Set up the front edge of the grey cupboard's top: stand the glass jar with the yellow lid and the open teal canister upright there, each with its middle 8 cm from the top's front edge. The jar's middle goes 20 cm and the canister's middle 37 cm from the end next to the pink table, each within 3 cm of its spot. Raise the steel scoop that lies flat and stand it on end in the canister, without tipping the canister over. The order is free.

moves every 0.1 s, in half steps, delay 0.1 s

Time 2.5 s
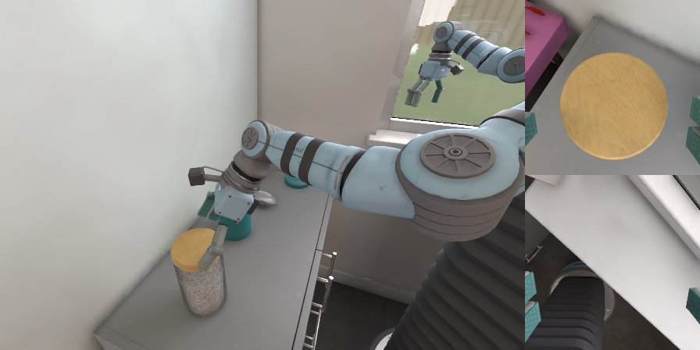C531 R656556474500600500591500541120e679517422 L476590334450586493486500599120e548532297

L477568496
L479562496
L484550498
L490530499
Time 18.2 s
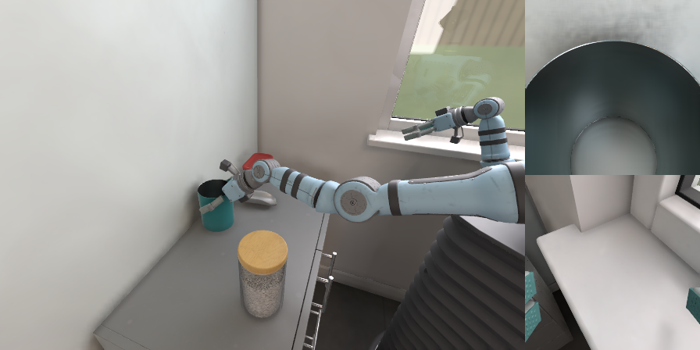C531 R652582471452558566581500559120e696598403 L466615402429563531539500592120e554573347

hold
hold
hold
hold
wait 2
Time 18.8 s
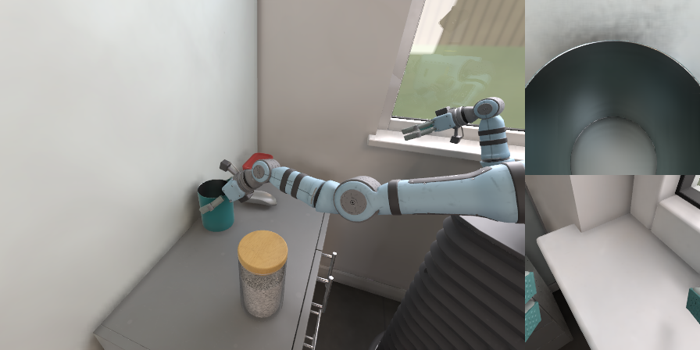C531 R652582471452558566581500559120e696598403 L466615402429563531539500592113e554573347

hold
hold
hold
L502484498
L504470498
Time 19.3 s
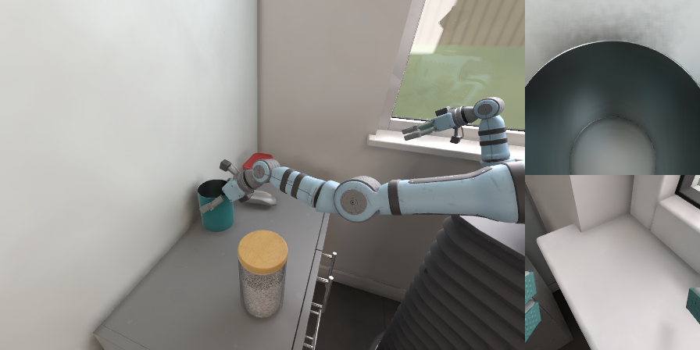C531 R652582471452558566581500559120e696598403 L466615402429563531539500592105e554573347

L506460497
L506458497
L504470500
hold
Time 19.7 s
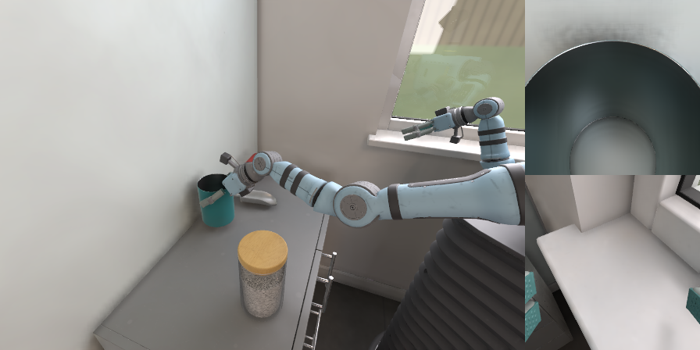C531 R652582471452558566581500559120e696598403 L467608402429563530539500592105e554575345

L500496500
hold
hold
hold
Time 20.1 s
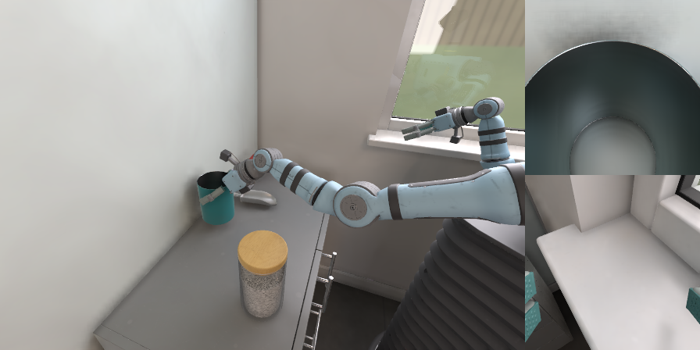C531 R652582471452558566581500559120e696598403 L467607402429563531539500592105e554575345

hold
hold
L500496500
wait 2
L502498500
hold
L513498493
